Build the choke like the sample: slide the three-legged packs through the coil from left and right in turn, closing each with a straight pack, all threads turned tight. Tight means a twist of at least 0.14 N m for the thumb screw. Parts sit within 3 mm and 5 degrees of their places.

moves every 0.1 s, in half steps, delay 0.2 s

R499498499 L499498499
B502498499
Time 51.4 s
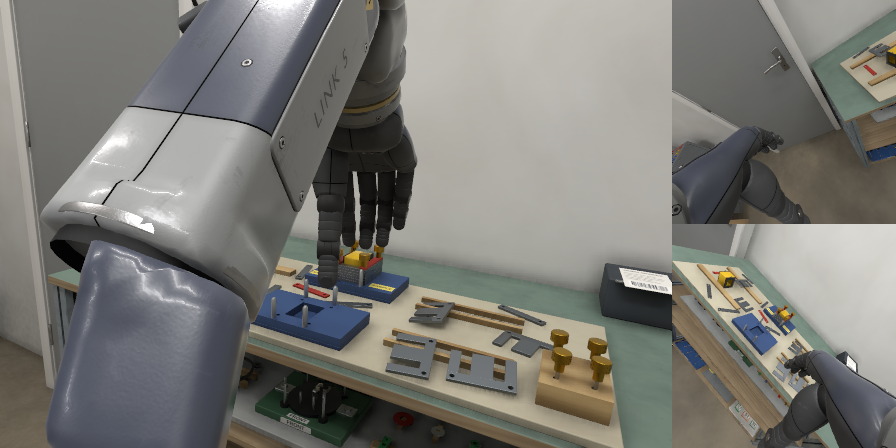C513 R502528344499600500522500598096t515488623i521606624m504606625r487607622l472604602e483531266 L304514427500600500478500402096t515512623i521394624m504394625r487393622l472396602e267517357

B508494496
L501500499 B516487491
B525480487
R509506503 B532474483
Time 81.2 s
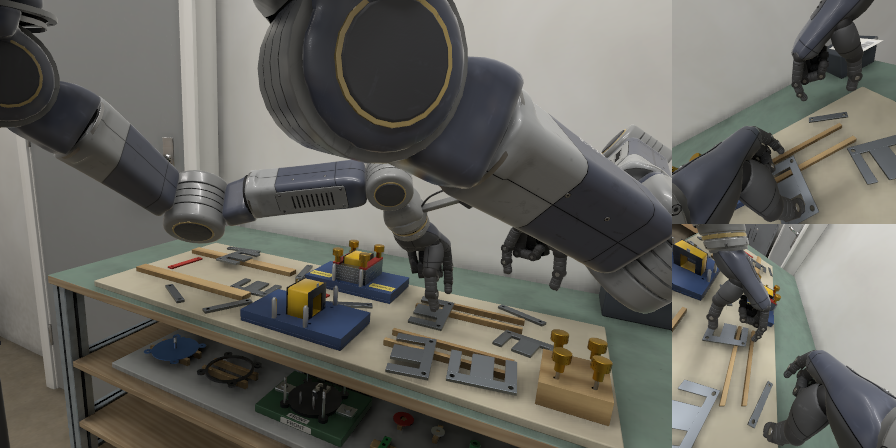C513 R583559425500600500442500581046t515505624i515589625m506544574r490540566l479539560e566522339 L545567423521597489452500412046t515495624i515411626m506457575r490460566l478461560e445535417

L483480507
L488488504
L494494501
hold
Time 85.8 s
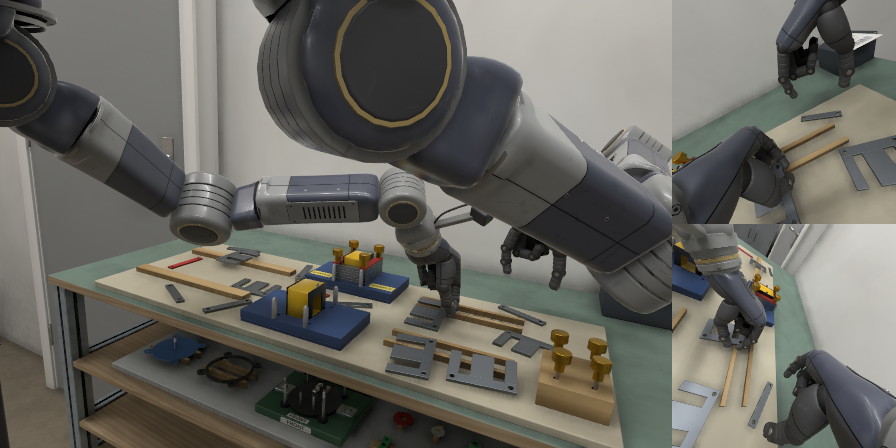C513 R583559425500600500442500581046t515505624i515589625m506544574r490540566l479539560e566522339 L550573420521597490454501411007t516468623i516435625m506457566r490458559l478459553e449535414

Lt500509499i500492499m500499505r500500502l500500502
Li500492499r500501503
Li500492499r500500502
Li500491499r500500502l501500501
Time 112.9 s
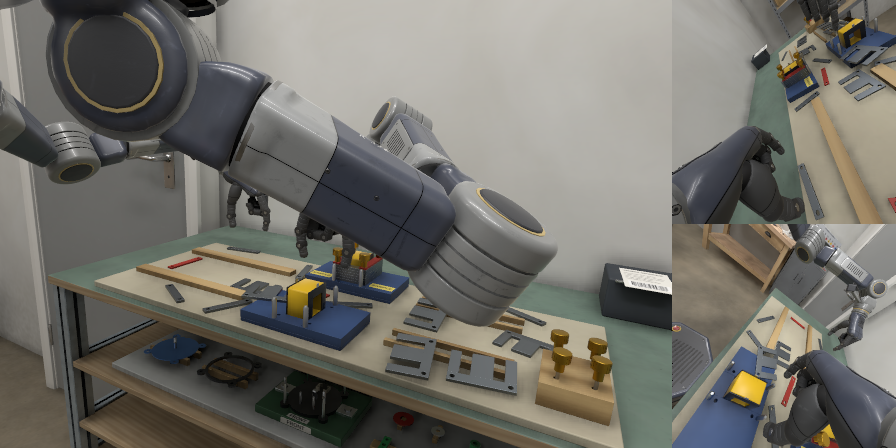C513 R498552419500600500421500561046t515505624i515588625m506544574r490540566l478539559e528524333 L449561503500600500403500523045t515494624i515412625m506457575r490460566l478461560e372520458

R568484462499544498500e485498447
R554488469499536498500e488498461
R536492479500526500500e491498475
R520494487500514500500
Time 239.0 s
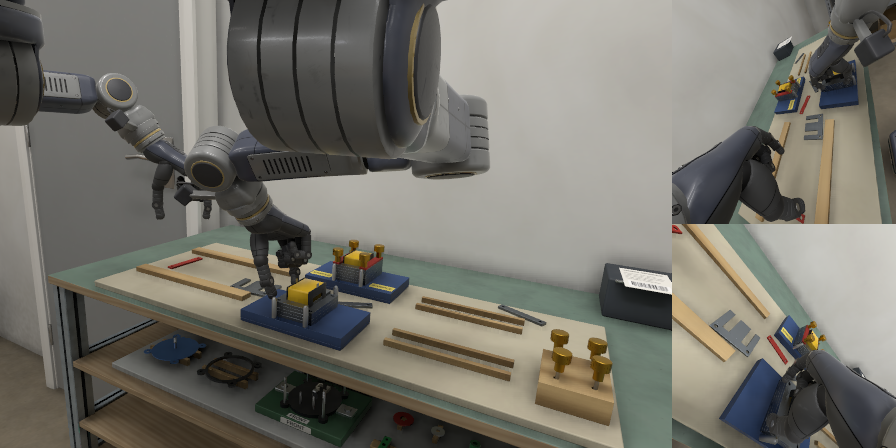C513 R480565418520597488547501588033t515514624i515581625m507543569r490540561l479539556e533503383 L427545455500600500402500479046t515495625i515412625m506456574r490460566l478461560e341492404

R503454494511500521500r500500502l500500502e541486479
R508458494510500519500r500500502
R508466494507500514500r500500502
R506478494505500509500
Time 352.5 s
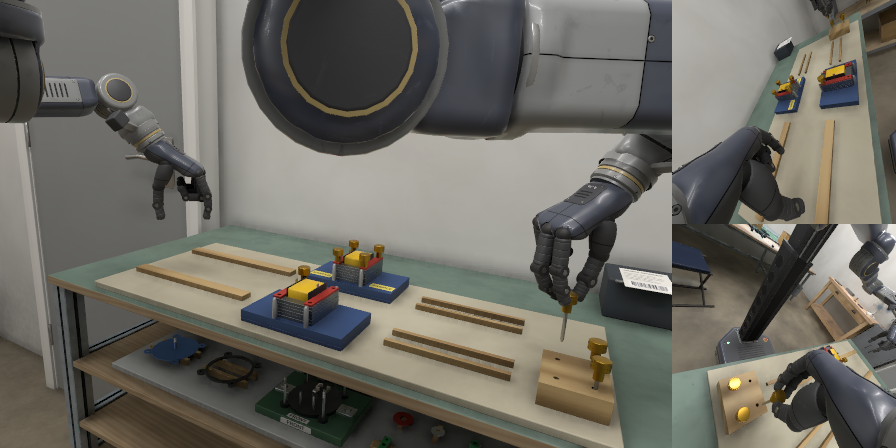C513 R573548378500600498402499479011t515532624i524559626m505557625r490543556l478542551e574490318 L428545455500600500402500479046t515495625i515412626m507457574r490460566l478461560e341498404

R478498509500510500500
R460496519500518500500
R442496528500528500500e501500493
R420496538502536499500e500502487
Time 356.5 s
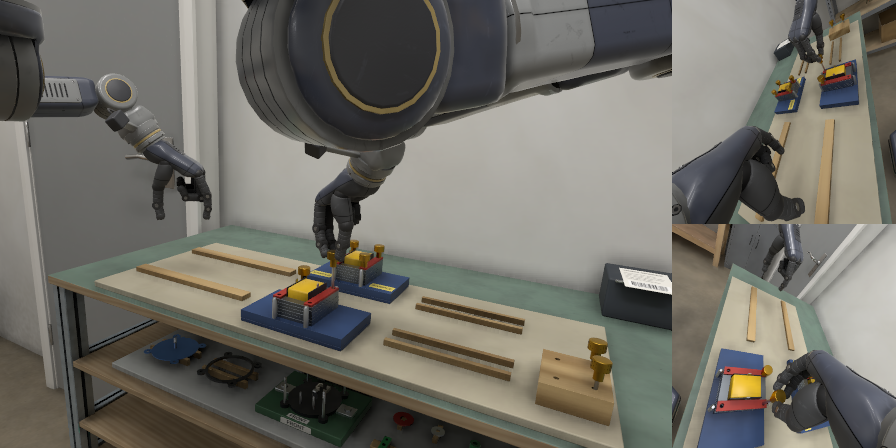C513 R500550417501600498447502585010t514532624i525558625m505556625r490543556l478542551e567475343 L427546455500600500402500479046t515495625i515412626m507457574r490460566l478461560e341498404

R501510497i496486495
R501510497
R501510497
R501508497
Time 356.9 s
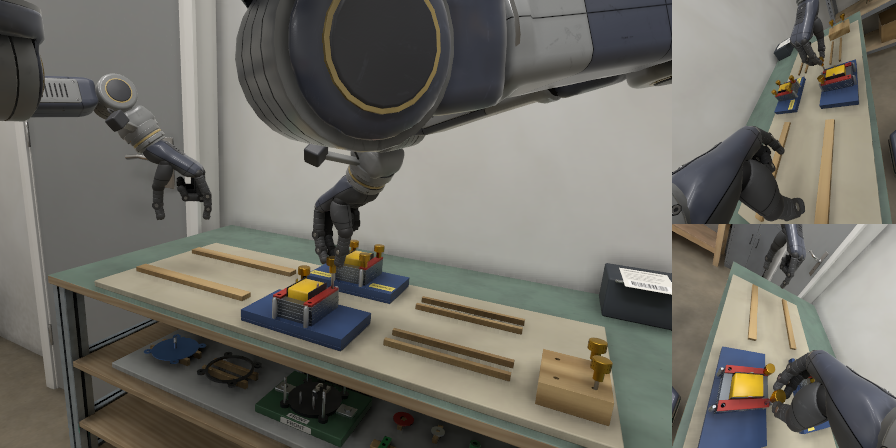C513 R500552417501600498447502585010t515532624i525558626m505556625r490543556l478542551e567477344 L427546455500600500402500479046t515495625i515412626m507457574r490460566l478461560e341498404

R501508497e499500503
R501510497
R499510498
R499510498
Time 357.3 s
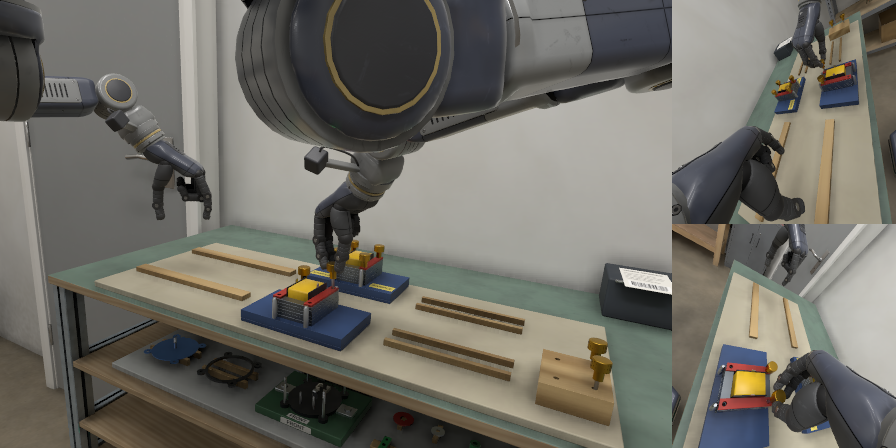C513 R500555417501600498447502585010t515532624i524558626m505556625r490543556l478542551e567477344 L427546455500600500402500479046t515495625i515412626m507457574r490460566l478461560e341498404

R501510497
R501510497
R501508497
hold
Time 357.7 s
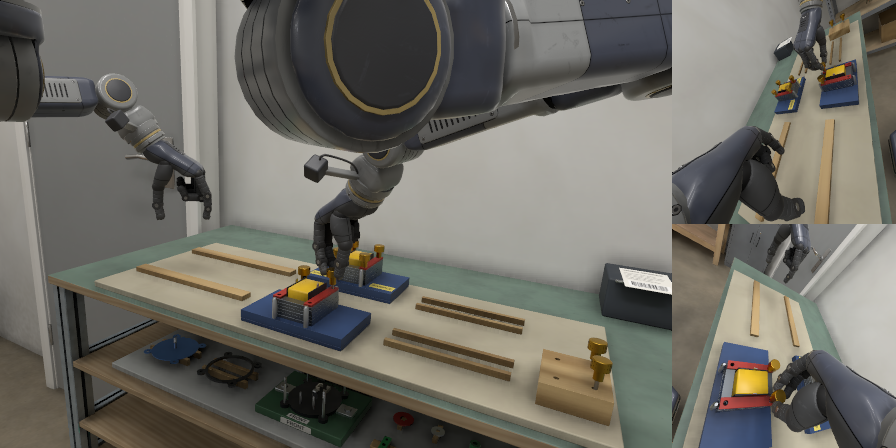C513 R500557417501600498447502585010t515532624i524558626m505556625r490543556l478542551e567479345 L427546455500600500402500479046t515495625i515412626m507457574r490460566l478461560e341498404

Rm500492496
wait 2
R498500496500526500500e503520501
R496502497501552497500e506556503
R496500497501562497500e500586509 Le501502502
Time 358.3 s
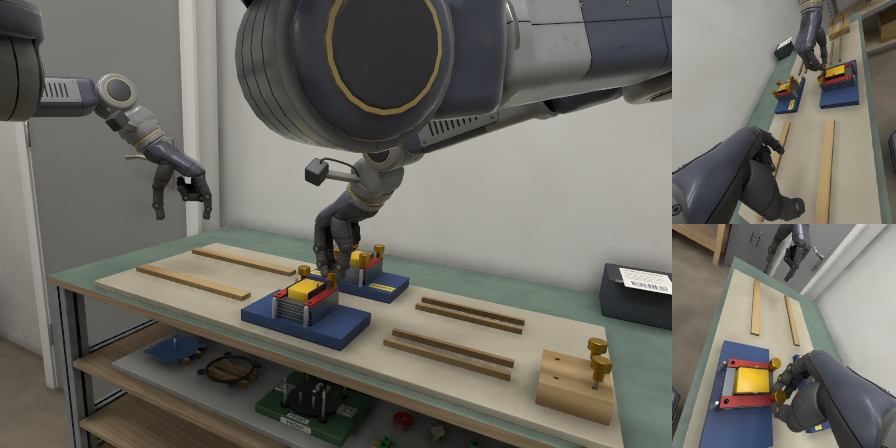C513 R500558417501600498447502585010t514532624i524557626m505556625r490543556l478542551e568480345 L427546455500600500402500479046t515495625i515412626m507457574r490460566l478461560e341498404

R499500498502574499500e487586527
R497500499502586499500
R497500499502592499500
R497500499502586499500t504517495i497489496m500494497e450528576
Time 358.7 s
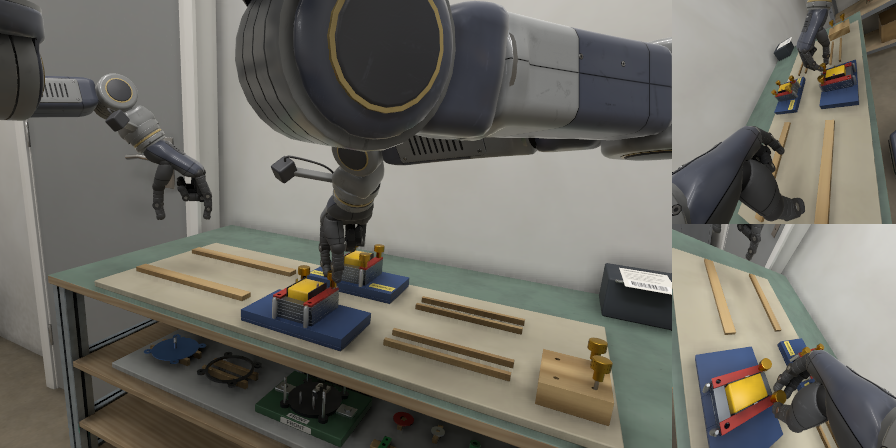C513 R500558417501600498490502600010t513532624i524557626m505556625r490543556l478542551e567495347 L428546455500600500402500479046t515495625i515412626m507457574r490460566l478461560e341498404

R497500499502552499500t502506499i499497499m500498499
R497500499501518497500t500499500i500501500m500501500
Rt501498500i500502500m500502500
R499500498498502501500t501497500i500504500m500503500
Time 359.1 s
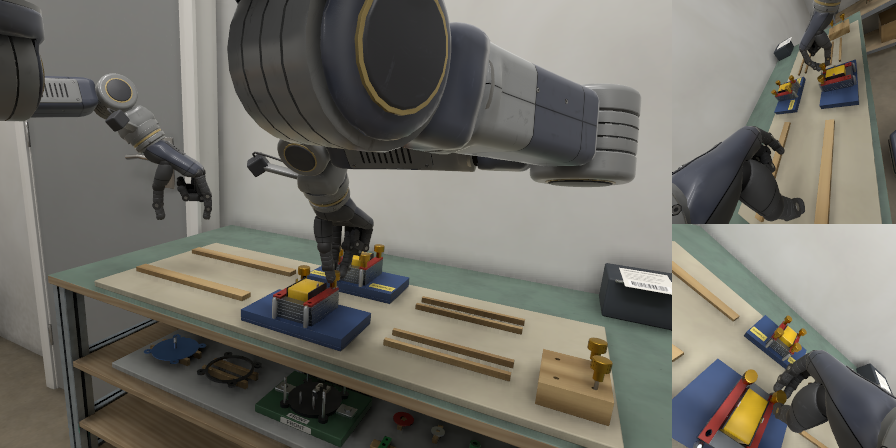C513 R500558417501600499545501589011t512531624i524557626m505557625r490543556l478542551e559501360 L427546455500600500402500479046t515495625i515412626m507457574r490460566l478461560e341498404

R500498500490502507500t501497500i500504500m500504500
R503496501481500512500t502495500i500508500m500509500r500498504l501498503
R504496500478500514500t502498500m501508500r500499504l500499503
R505496502480500513500m501504500r500498507l501498505
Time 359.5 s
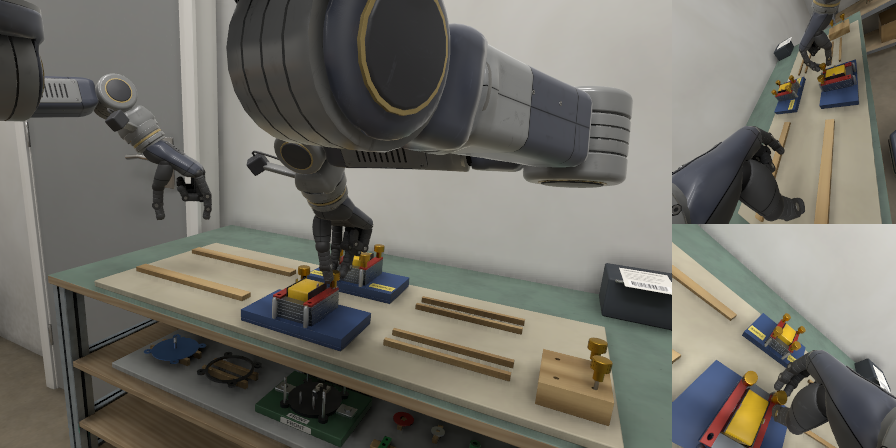C513 R500558417499600495548505588019t513527625i524561626m505561625r490543556l478542551e559502361 L427546455500600500402500479046t515495625i515412626m507457574r490460566l478461560e341498404

R495496507489500508500t501501500r500500504l500499503
R482496514r500500503e484494522
R471498504r500500502l500500502
R466500491r500500502
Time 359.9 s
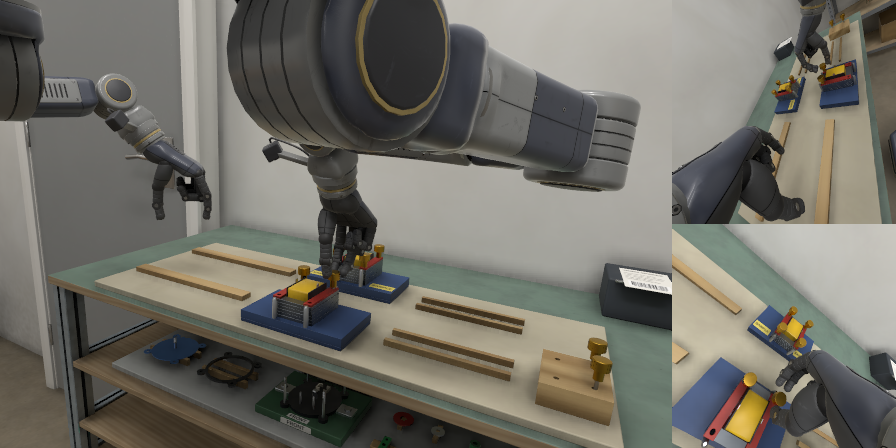C513 R499557418490598482546521586027t515525625i524567626m506568625r490541562l478540556e559502361 L427546455500600500402500479046t515495625i515412626m507457574r490460566l478461560e341498404

R482500475r500500502
R507500462500500500500l501500502
R531500461r500499501
R551502464r500499501e536494452
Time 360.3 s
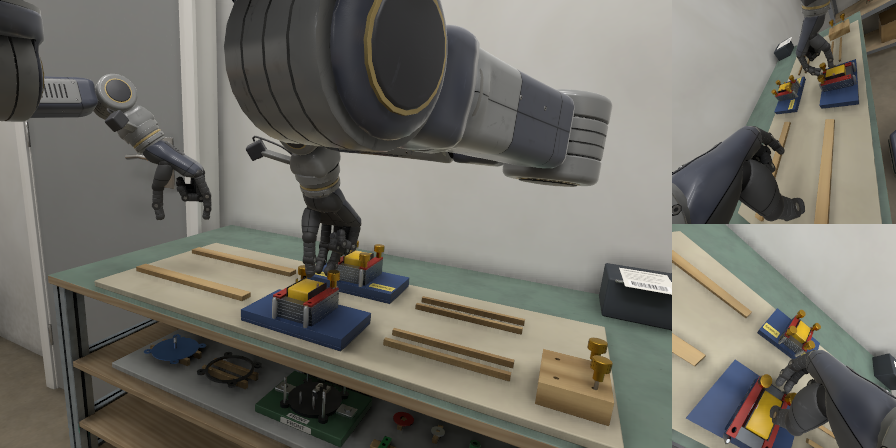C513 R494557417490598482546521586027t515526625i524567626m506567625r490541565l478540558e556502364 L427546455500600500402500479046t515495625i515412626m507457574r490460566l478461560e341498404

R561504475m497489498
R553504488m498485497
R525504509i496490499m499495499
R496500531m500501500
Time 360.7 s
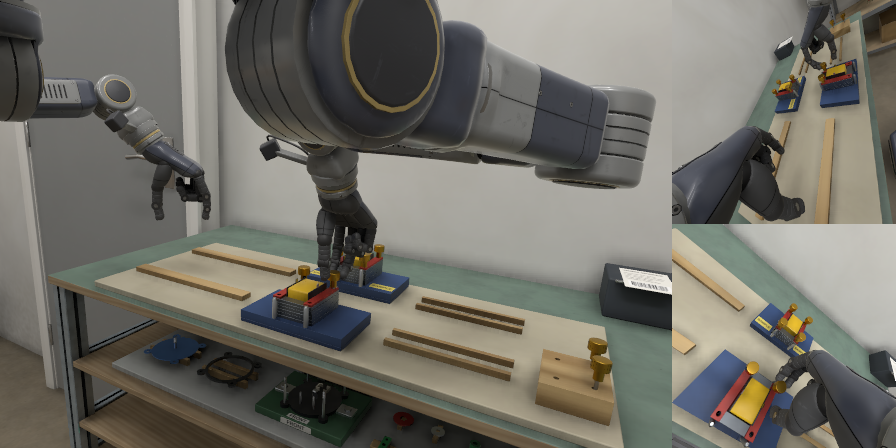C513 R501557412490598483546520587032t515526625i527575627m507570626r490540566l479539560e562501356 L427546456500600499402500479046t515495625i515412626m507457574r490460566l478461560e341498404

R468498537i500499500
R452500530
R451500510e471498540
R463498490i500501500e480496526
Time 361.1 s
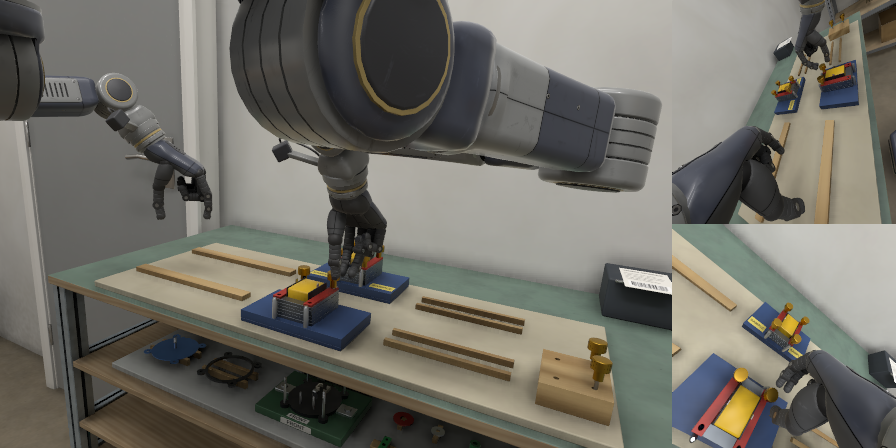C513 R502557417490598481546521586026t515526625i523566626m506567625r490540566l479539560e560502359 L428545455500600500402500479046t515495625i515412626m507457574r490460566l478461560e341498404

R485498472e497500504
R507498462e515504481
R531498464e530502462
R552502466e534496453
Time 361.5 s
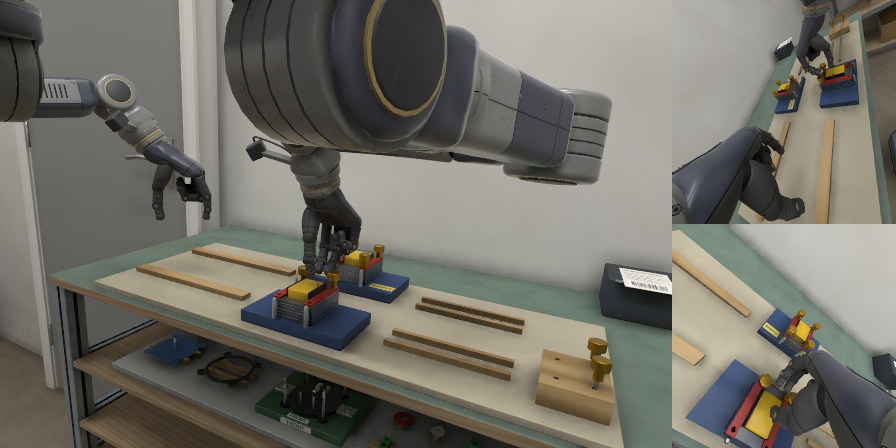C513 R494557416490598482546521586026t515526625i524567626m506567625r490540566l479539560e556502364 L427546455500600500402500479046t515495625i515412626m507457574r490460566l478461560e341498404

R561506475m496489498
R552504486m497486497
R525504509i497491499m499496499
R496500531i499496499m500501500
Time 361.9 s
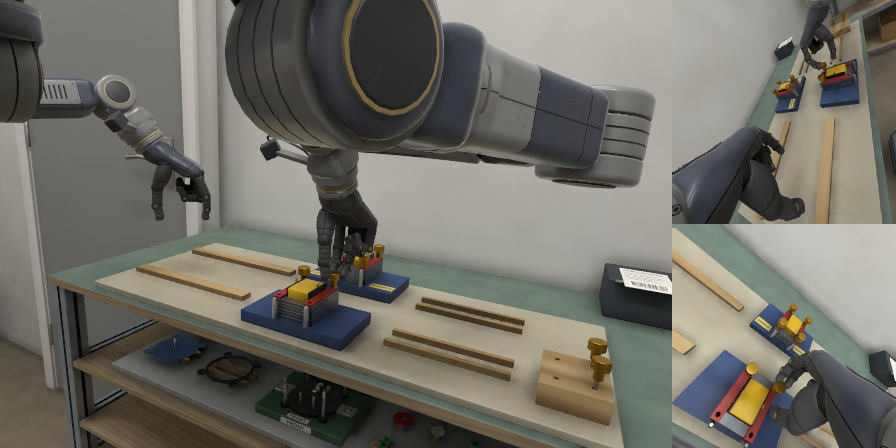C513 R501557413490598483546520587031t515526625i526575627m507570626r490540566l479539560e562501356 L427546456500600499402500479046t515495625i515412626m507457574r490460566l478461560e341498404

R468498537i500499500
R451498531i500501500
R451500510e470498541
R463500490e483498523
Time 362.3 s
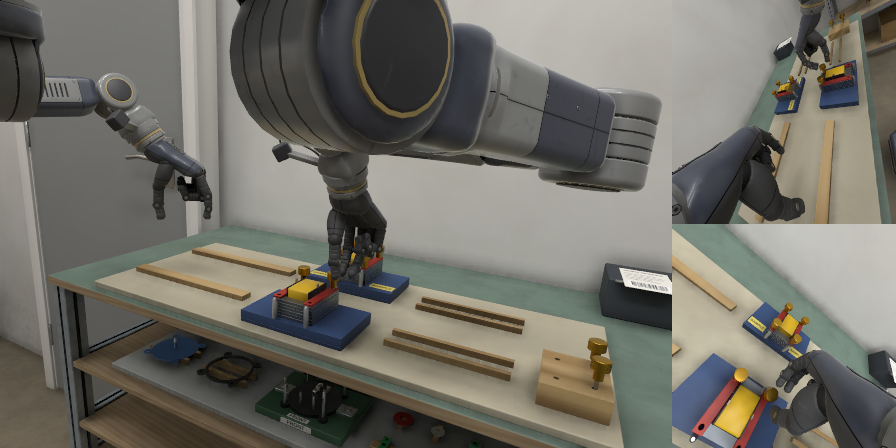C513 R502557417490598481546521586026t515526625i523566625m506567625r490540566l479539560e560502359 L428545455500600500402500479046t515495625i515412626m507457574r490460566l478461560e341498404

R485498472e497498504
R507498462
R531500464
R553502463
